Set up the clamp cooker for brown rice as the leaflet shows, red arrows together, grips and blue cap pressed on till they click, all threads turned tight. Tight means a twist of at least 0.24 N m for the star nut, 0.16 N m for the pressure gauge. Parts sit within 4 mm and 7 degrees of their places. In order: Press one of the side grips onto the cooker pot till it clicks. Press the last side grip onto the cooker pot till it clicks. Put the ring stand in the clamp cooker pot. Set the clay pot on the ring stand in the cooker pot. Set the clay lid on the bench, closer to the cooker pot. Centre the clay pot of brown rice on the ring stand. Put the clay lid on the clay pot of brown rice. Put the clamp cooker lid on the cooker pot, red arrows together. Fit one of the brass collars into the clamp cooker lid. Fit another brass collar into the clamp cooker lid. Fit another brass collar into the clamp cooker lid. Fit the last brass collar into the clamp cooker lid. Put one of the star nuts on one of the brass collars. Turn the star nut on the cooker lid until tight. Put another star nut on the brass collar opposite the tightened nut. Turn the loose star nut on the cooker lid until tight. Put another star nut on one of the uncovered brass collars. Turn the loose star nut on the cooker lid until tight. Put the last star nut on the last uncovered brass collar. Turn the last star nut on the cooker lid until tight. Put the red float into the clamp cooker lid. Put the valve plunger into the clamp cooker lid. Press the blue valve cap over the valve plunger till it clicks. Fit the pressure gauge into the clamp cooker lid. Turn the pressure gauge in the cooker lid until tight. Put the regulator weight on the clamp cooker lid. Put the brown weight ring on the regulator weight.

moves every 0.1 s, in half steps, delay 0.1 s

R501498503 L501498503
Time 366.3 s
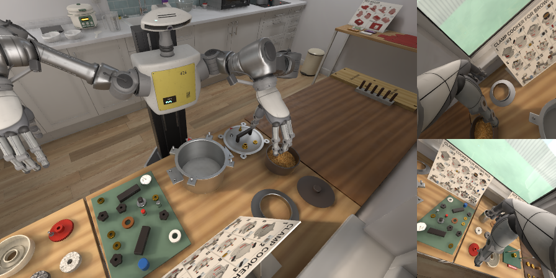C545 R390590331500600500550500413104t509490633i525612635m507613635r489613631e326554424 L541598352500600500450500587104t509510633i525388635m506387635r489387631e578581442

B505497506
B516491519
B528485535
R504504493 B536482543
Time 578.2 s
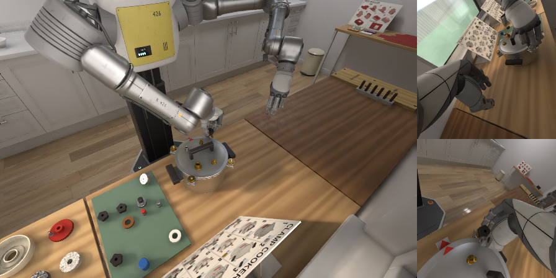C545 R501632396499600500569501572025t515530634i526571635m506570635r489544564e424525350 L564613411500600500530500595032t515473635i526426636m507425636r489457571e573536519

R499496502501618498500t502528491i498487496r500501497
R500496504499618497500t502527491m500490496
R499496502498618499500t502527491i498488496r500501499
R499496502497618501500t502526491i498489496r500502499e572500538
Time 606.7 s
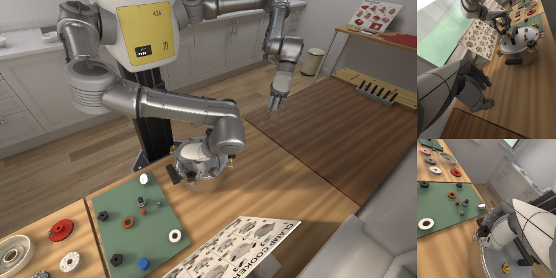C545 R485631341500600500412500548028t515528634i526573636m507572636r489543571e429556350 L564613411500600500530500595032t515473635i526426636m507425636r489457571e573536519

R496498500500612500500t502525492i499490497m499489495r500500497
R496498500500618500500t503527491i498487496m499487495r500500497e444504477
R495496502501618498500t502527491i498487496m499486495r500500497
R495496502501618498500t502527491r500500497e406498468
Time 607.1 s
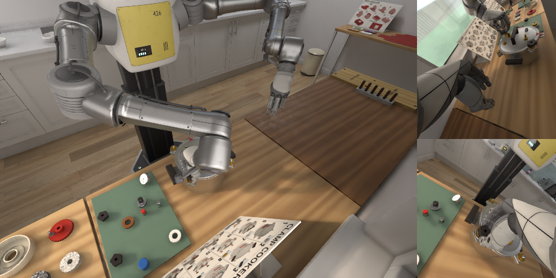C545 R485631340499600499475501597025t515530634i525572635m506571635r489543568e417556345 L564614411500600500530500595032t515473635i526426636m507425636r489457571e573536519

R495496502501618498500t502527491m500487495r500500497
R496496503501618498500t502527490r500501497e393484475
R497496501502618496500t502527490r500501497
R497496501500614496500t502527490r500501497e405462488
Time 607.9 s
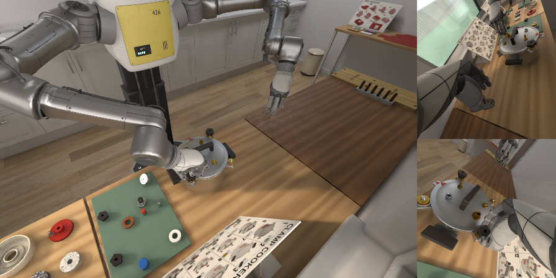C545 R485632340498600499593502536025t515530634i526572635m507571635r489545561e384542339 L564613411500600500530500595032t515473635i526426636m507425636r489457571e573536519

R498496504501562498500t502527490e465522502 Le501502494
R498498504502560496500t502527490r500501500e452576501 Le501500494
R498498504499562497500t502527490e456596506
R498498504498578499500t502527490
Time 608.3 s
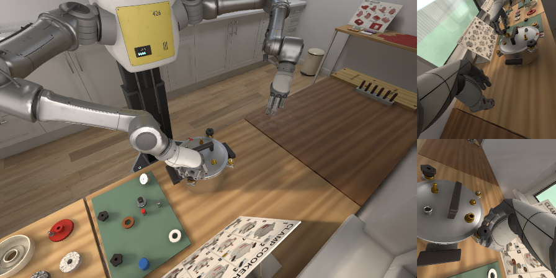C545 R485632341499600500600501493025t515530634i526572635m507571635r489547560e376552340 L564613411500600500530500595032t515473635i526426636m507425636r489457571e573536519

R499496502498600499500t502527491
R499496502497612496500t502526491
R500496500496616498500t502524492i498488497m499488496
R500496500498588499500t501511497i499495499m500495498
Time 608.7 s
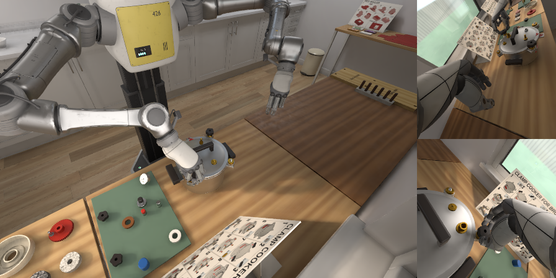C545 R485632341500600501568500426025t515530634i526572635m507571635r489547560e379570343 L564613411500600500530500595032t515473635i526426636m507425636r489457571e573536519

R500496500497550501500t500501500i500501500m500501500
R500496500499520502500t500500499e522502501
Rt500501500i500502500m500501500
Rt500501500m500501500
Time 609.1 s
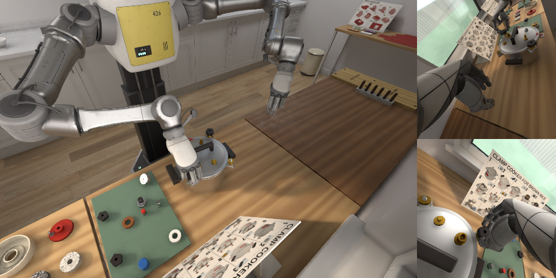C545 R485631341501600500549500413030t515527634i526573635m507572635r489547560e384572343 L564613411500600500530500595032t515473635i526426636m507425636r489457571e573536519

Rt500501500i500502500m500502500
Rt499496499i500506500m500506500r500499502
Rt499495499m500506500r500498505
Ri500503500r500499506
R496498503500498500500t500498500r500499506
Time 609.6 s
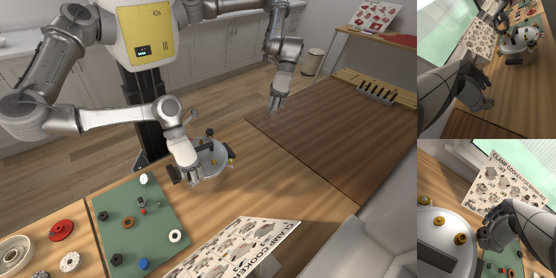C545 R485631341500600500549500413039t514523633i526579635m507578635r489545564e385572343 L564614411500600500530500595032t515473635i526426636m507425636r489457571e573536519

R496498503500468500500r500499505
R497500501500426500500t500501501r500498504
R496500500500398500500r500499503e444444491
R496498500500388500500
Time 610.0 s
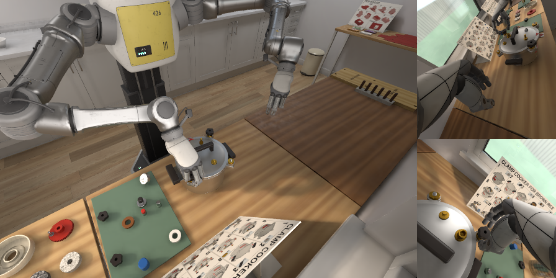C545 R485632341499600500575501434040t514522634i526579635m507579635r489544570e377566342 L564614411500600500530500595032t515473635i526426636m507425636r489457571e573536519

R497496501501396498500
R498496499504412497500
R500496500504422497500e540398489
R498494499501428498500
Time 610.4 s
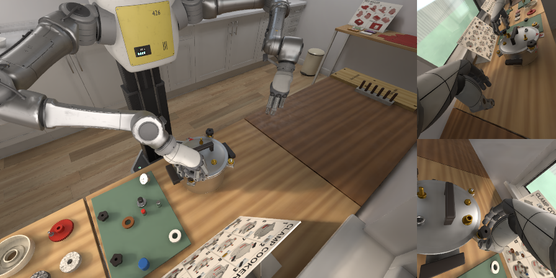C545 R485632341499600500600501498040t514523634i526579635m507579635r489544571e378549340 L564613411500600500530500595032t515473635i526426636m507425636r489457571e573536519

R499492497500434500500e545466497
R499494502500436500500e532522499
R498498504502426501500
R498498504502408501500
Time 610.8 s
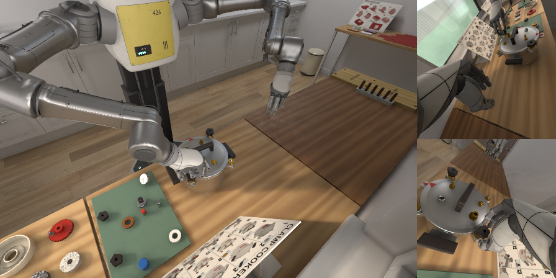C545 R485631340500600498590501545040t514523634i526579635m507579635r489544571e384547339 L564614411500600500530500595032t515473635i526426636m507425636r489457571e573536519

R500496504504394502500
R500496504504388502500e611544513
R500496504502386501500
R500498504502386501500e623518529
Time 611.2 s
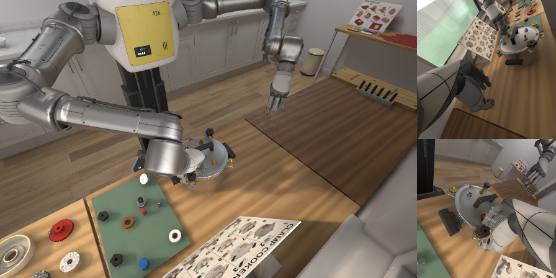C545 R485631340501600499535501594040t514523634i526579635m507579635r489544571e402556341 L564614411500600500530500595032t515473635i526426636m507425636r489457571e573536519

R499498506501388503500
R498498504498388504500
R498498504498386504500e599502539
R498498504498388504500e583488535
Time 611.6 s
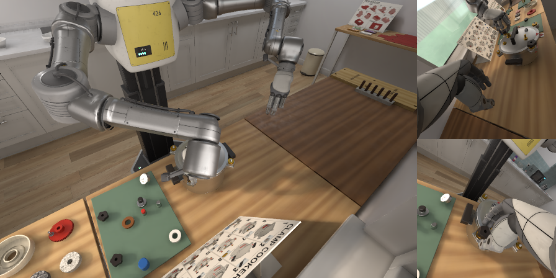C545 R485631340502600500457501590040t514523634i526579635m507579635r489544571e422558347 L564613411500600500530500595032t515473635i526426636m507425636r489457571e573536519

R499496502498404504500e565482528
R497496501499444502500
R495498502499480502500e511520508
R496498500499486502500t500503500i500499500m500498500e502532508
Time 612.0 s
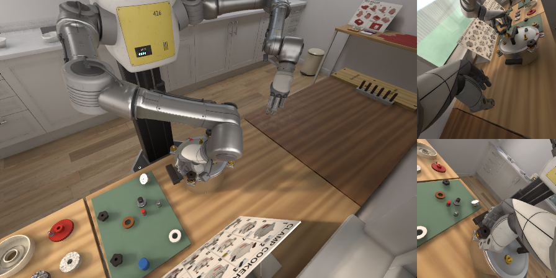C545 R485631341500600500417500556040t514523634i526579635m507579635r489544571e428555350 L564614411500600500530500595032t515473635i526426636m507425636r489457571e573536519

R496500500499452502500t501506500i500496500m500495500
R497500501498422499500i500492500m500491500
R498498504498442499500t501505500i500491500m500495500
R495498504500486500500t500500499i500496500m500498500
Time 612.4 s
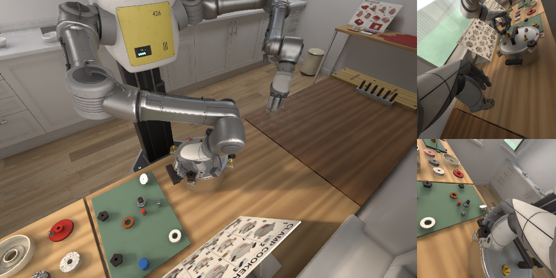C545 R485631340500600500404500528031t515527634i526575635m507574635r489544571e428558350 L564614411500600500530500595032t515473635i526426636m507425636r489457571e573536519

R495500502500546500500t500506499i500499500m500497499
R496500500500592500500t502517495i499494498m500492497r500500498e499510502
R496500498500614500500t503528491i498490496m500488495r500500497
R496498500500618500500t503529490i498488496m499488495r500500497
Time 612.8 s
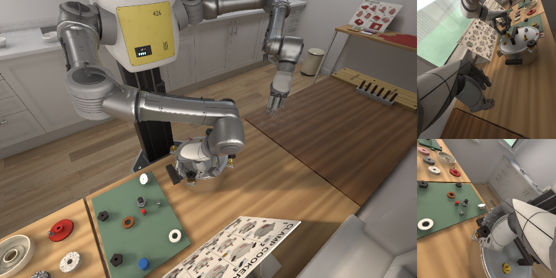C545 R485631341500600499418500558026t515529634i526572635m507571635r489544570e426560350 L564614411500600500530500595032t515473635i526426636m507425636r489457571e573536519

R495498502500618500500t503527491i498487496m499487495r500500497e440506477
R493498501501618498500t502527491r500500497
R495496502501618498500t502527491r500500497e405502470
R495496502502618496500t502527491r500501497
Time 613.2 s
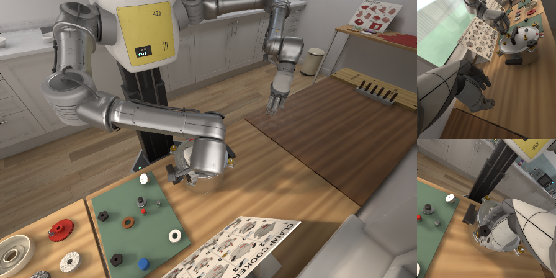C545 R485632341499600499488501599025t515529634i526571635m506570634r489544566e410560344 L564614411500600500530500595032t515473635i526426636m507425636r489457571e573536519

R496496500502618496500t502528491r500501497e383490477
R496496500502616496500t502528491r500501497
R496498500501612498500t502527491r500501497
R496498500499606497500t502527490e417464494
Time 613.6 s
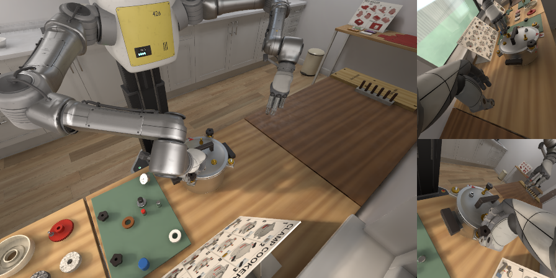C545 R485632340498600499565502576025t515530634i526571635m506570635r489545562e388557340 L564613411500600500530500595032t515473635i526426636m507425636r489457571e573536519

R496498500500596496500t502527490r500501498
R496498503500586496500t502526491r500501499e452492501
R497498505499582497500t502526491e450554509
R497498505499590497500t502526491e452620522
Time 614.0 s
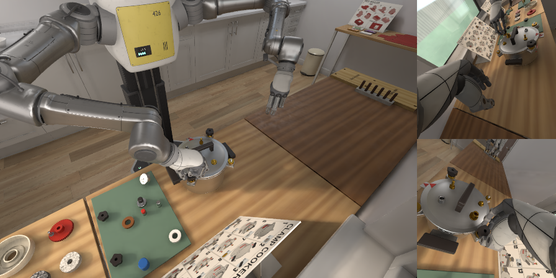C545 R485632340498600500597502526025t515530634i526572635m506571635r489546560e379552340 L564613411500600500530500595032t515473635i526426636m507425636r489457571e573536519

R496498503499604497500t502527491
R497498501497614496500t502527491
R499496502496616498500t501522493i498488497m500489496
R499496502496586498500t500510498i499495499m500495499
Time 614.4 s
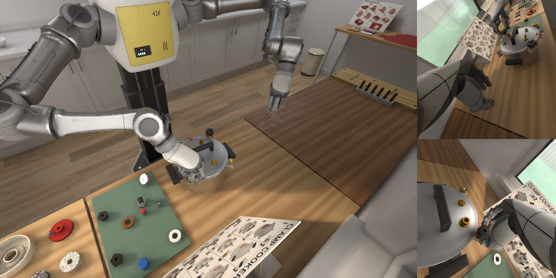C545 R485632341499600501585501448025t515530634i526572635m506571635r489546560e375579346 L564613411500600500530500595032t515473635i526426636m507425636r489457571e573536519

R500496500496546498500t500500499i500501500m499500500
R497496501498516499500t500500499m500501500
Rt500501500i500502500
R497498501t500501500m500502500
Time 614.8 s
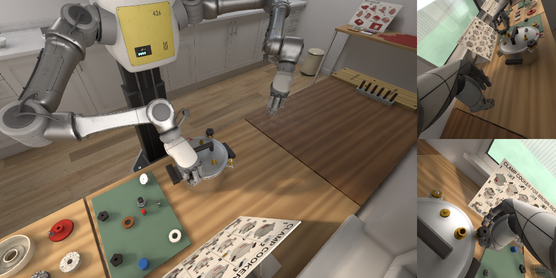C545 R485631341500600500566500424028t515527634i526573635m506571635r489546560e378583347 L564614411500600500530500595032t515473635i526426636m507425636r489457571e573536519

Rt500499500i500502500m500503500
Rt499494500i500506500m500506500r500499502
Rt499494500r500499506
Ri499503500m501504500r500499507
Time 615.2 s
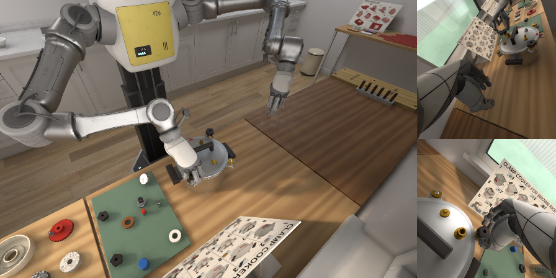C545 R485631341500600500566500424033t515526634i526576635m506575635r489546560e379583347 L564613411500600500530500595032t515473635i526426636m507425636r489457571e573536519

R497498501500484500500t500499500r500499506
R499498502500444500500r500499505
R497498501500408500500r500499504
R496498500500392500500r500499503
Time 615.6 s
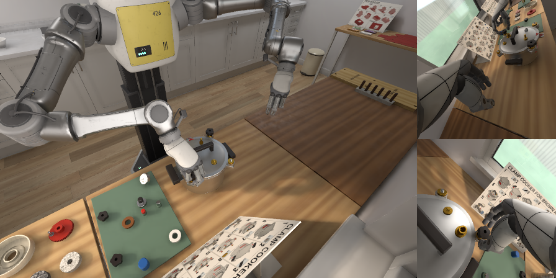C545 R485632341499600500582500443041t514522634i525579635m507579635r489544569e374577345 L564614411500600500530500595032t515473635i526426636m507425636r489457571e573536519

R496496500503390499500
R498496499503400499500e519398476
R499494497502408496500
R499494497501410498500
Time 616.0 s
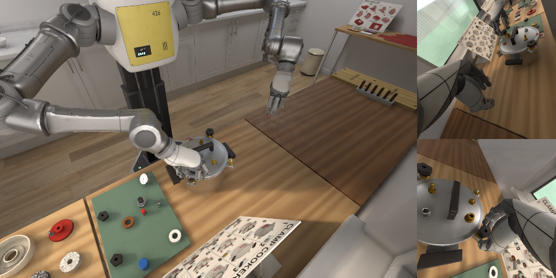C545 R484632341498600499600502507041t514522634i525579635m507579635r489543571e374563342 L564613411500600500530500595032t515473635i526426636m507425636r489457571e573536519

R499494502503410499500
R500494504504404500500
R500496504504396502500
R500496504502390501500
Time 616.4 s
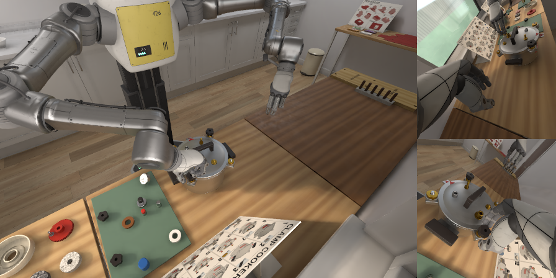C545 R484632340500600499576501566041t514522634i525579635m507579635r489543571e385559340 L564613411500600500530500595032t515473635i526426636m507425636r489457571e573536519

R500496504502388501500e624512518
R500496504501388503500t500503500i500498500m500497500
R500496504499388502500t501506500i500494500m500493500
R498498504499410502500t501509500i500491500m500490500e600500528
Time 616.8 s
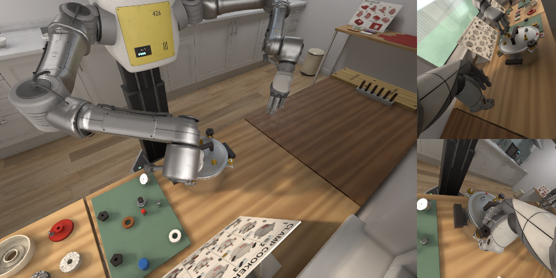C545 R485631340501600500496500600038t514524634i525578635m507578635r489543571e412563345 L564614411500600500530500595032t515473635i526426636m507425636r489457571e573536519

R498498504500450504500t501504500i500494500m500495500
R495498502498504504500t500498500i500496500
R496500500499562502500t501508498i500497499m500496498r500500499
R496500500500602500500t502520495i499493498m499491497r500500497e416502476
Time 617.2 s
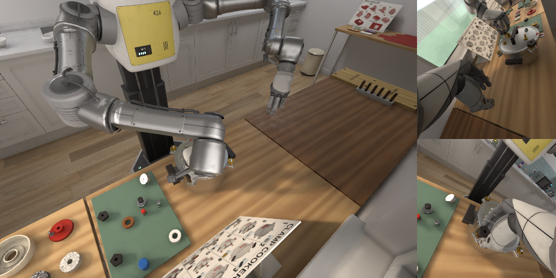C545 R485631341500600500470500595029t515526634i525572635m507572636r489543571e417562346 L564614411500600500530500595032t515473635i526426636m507425636r489457571e573535519

R494498499500616500500t503529491i498487496m499486495
R496498500501618498500t502527491m499487495r500500497
R496498500499618497500t502527491i498486496m500486494r500500497e390486485
R496498500499612497500t502527491r500500497
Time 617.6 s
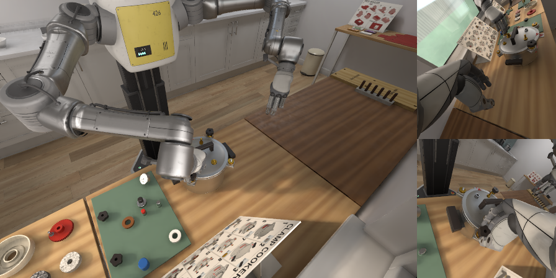C545 R485632341499600499554501584025t515530634i526571635m506570635r489543568e390560341 L564613411500600500530500595032t515473635i526426636m507425636r489457571e573535519

R496498500499600497500t502526491r500500497
R496498500500592496500t502526491r500501497
R496498503500588496500t502526491i498485495r500501497e445514505
R496498503499586497500t502526491r500501497e453576516
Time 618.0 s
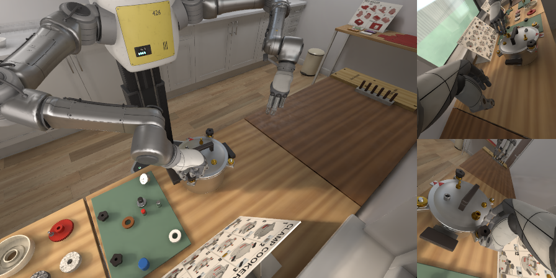C545 R485632341498600500596502529025t515530634i526571635m507570635r489544564e376557341 L564613411500600500530500595032t515473635i526426636m507425636r489457571e573536519

R496498503499588497500t502526491e465620527
R496498503499600497500t502527491i497486496r500501498e487626534
R497498501499612497500t502527491
R497498501496616498500t502526491r500502499
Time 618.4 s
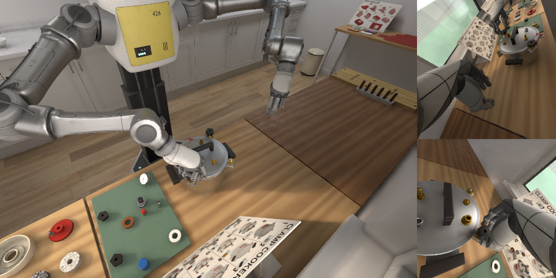C545 R485632341499600501593501463025t515530634i526571635m507571635r489545561e373580346 L564613411500600500530500595032t515473635i526426636m507425636r489457571e573536519

R497498501496612500500t501520494i498489497m500489496
R497496501497578501500t500507499i499496499m500496499r500500501
R497496501497540501500t500500499i500501500m500501500r500499501e537516506
R497498501497514501500t500500499
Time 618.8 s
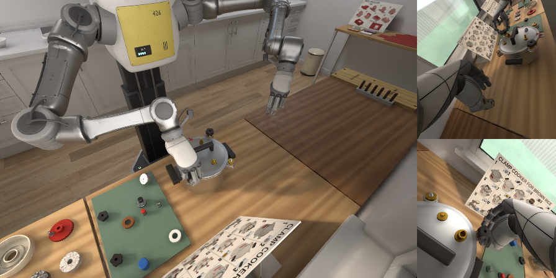C545 R485632341500600501552500414026t515529634i526571635m507571636r489546561e383590350 L564614411500600500530500595032t515473635i526426636m507425636r489457571e573536519

Rt500500499i500501500m500501500
R497498501500500500500i500501500m500501500
Rt500498501i500503500m500503500
Rt499494500i500507499m500507499r500499503
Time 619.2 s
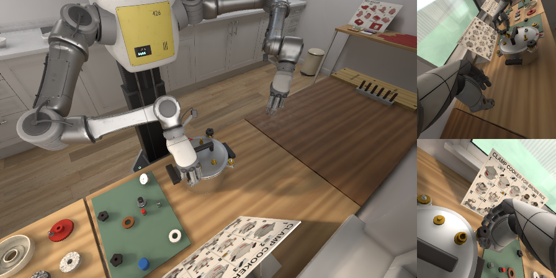C545 R485632341500600500549500413030t515527633i526573636m507573636r489546561e383590350 L564613411500600500530500595032t515473635i526426636m507425636r489457571e573536519

Ri499506500m500506500r500499506
Rt499497500i499503500r500498507
R497498501500492500500r500499506
R497498501500456500500r500499504
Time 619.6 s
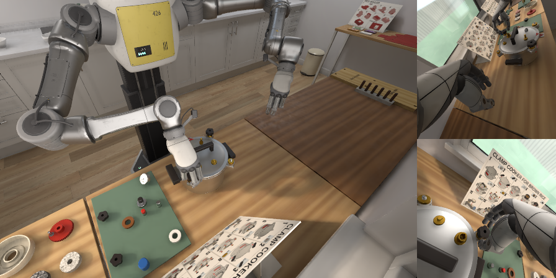C545 R485632341500600500549500413041t514522634i526580635m507579635r489544567e383590350 L564613411500600500530500595032t515473635i526426636m507425636r489457571e573536519

R497498501500414500500
R496498500500392500500
R496496500501390498500r500500501e458416473
R496496500503394499500
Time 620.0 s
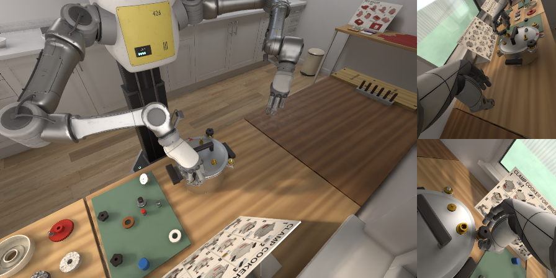C545 R485632341498600499590501456041t514522634i525579635m507579635r489543571e373578346 L564613411500600500530500595032t515473635i526426636m507425636r489457571e573536519

R498494499504398497500
R499494497504404497500
R499494497503408499500
R498494499503404499500
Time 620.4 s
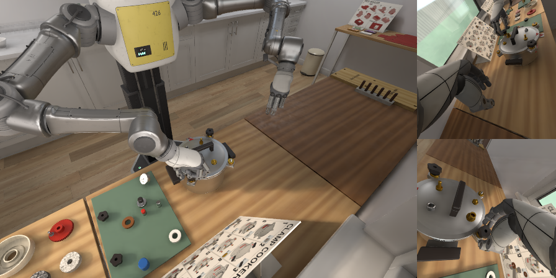C545 R485632340499600499597501526041t514522634i525579635m507579635r489543571e377562341 L564613411500600500530500595032t515473635i526426636m507425636r489457571e573536519

R500494504503396499500
R500494504503390499500
R500496504502388501500e620510509
R500496504502386501500
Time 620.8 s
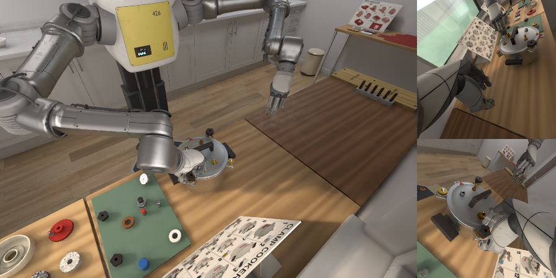C545 R485632340501600499554500584041t514522634i525579635m507579635r489543571e394564342 L564613411500600500530500595032t515473635i526426636m507425636r489457571e573536519

R500498504501386503500e635492524
R498498504500386504500
R498496504498388504500e618486533
R497498505498388504500e605470533
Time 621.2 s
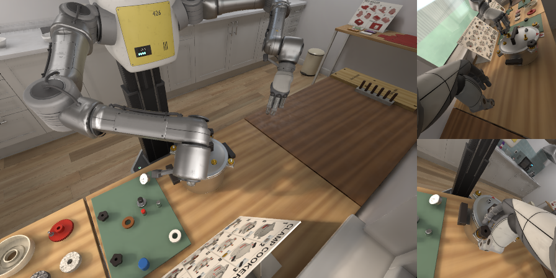C545 R485632340501600500476500597041t514522634i525579635m507579635r489543571e417563346 L564614411500600500530500595032t515473635i526426636m507425636r489457571e573536519

R498496504498386504500e594454532
R497494501498404504500e570460526
R497496501499444502500e537492515
Re510520507
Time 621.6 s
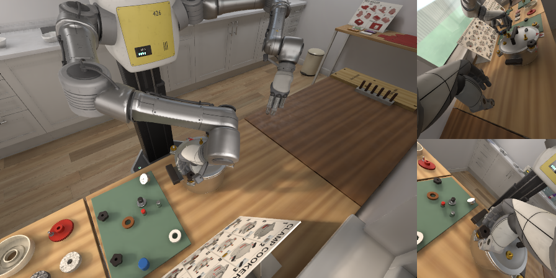C545 R485631341500600500418500558041t514522634i525579635m507579635r489543571e428555350 L564614411500600500530500595032t515473635i526426636m507425636r489457571e573536519

R496500500499488502500t500502500i500498500m500497500e507532508
R496500500499452502500t501505500i500495500m500494500
R496498503498422499500t501508500i500492500m500491500
R498498504498440499500t502509500i500495500m500495500
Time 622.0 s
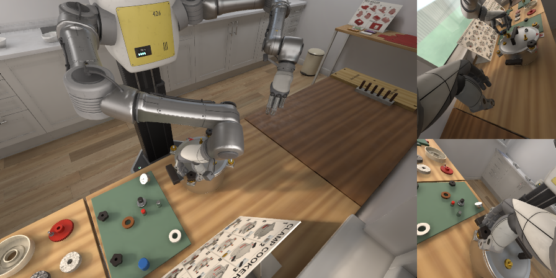C545 R485632340500600500407500535034t514525634i525576635m507575636r489543571e428559350 L564613411500600500530500595032t515473635i526426636m507425636r489457571e573536519

R496498503499486502500t500500501i500495500m500494500
R497500501499548502500t500501500i500499500m500498499
R496500500500592500500t501512497i499494498m500493497r500500498e499510502
R496500500501614498500t502524493i499490497m499489495r500500497
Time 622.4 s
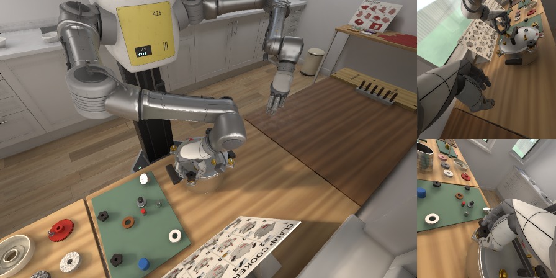C545 R485632341500600500405500532029t515526635i526572636m507572636r489543571e429559351 L564613412500600500530500595032t515473635i526426636m507425636r489457571e573536519

R496498500501618498500t503529490i498487496m499486495r500500497
R496498500500618500500t503527490i498487496m499487495r500500497e441506478
R496498500501618498500t503528490i498486496m500486495r500500497
R496496500501618498500t503528491r500500497e405500470
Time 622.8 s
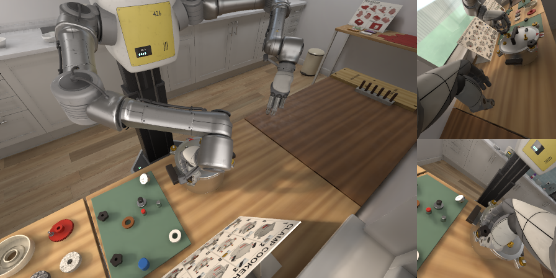C545 R485632341499600499468501595025t515530634i526571635m506570635r489543567e416561346 L564613411500600500530500595032t515473635i526426636m507425636r489457571e573535519

R495496502501618498500t502528491r500501497
R496498500501618498500t503528490r500501497e381492477
R496496500500618496500t502527491r500501497
R494496499500612496500t502526491i497487496m499487495r500501497
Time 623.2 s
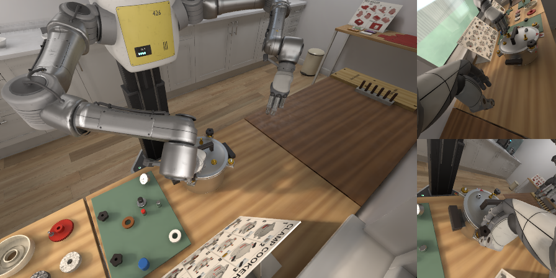C545 R485632341498600499549502587025t515529634i526570635m507570635r489544563e393559341 L564614411500600500530500595032t515473635i526426636m507425636r489457571e573536519

R494498499499606497500t502525491i497488496e417466494
R496498500499596497500t502525492m499487495r500501498
R495498502500588496500t502525492i498487496r500502499e447490501
R496498503500582496500t502526491i498486496e450554509
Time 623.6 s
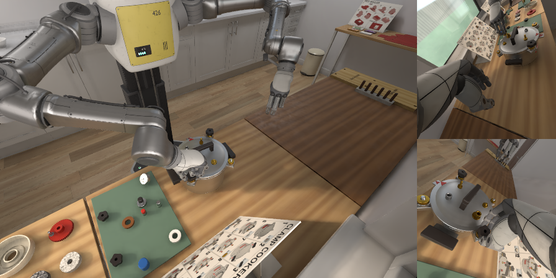C545 R485632341498600499594502533025t515530634i526571635m507570635r489545561e378553340 L564613412500600500530500595032t515473635i526426636m507425636r489457571e573536519

R497498505499590497500t502526491e452616522
R496498503499604497500t502526491e475634530
R496498503499614497500t502526491
R497496501496614498500t502522493i498488497m500489496
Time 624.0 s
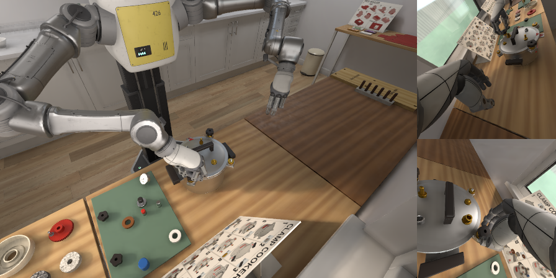C545 R485632341499600501597501476025t515530634i526571635m507570635r489547560e372571343 L564613411500600500530500595032t515473635i526426636m507425636r489457571e573536519

R499496502496586498500t501509498i499495499m500495499
R499496502498546499500t500499500i499500500m499500500
R497496501500518500500i500501500m500501500
Ri500501500
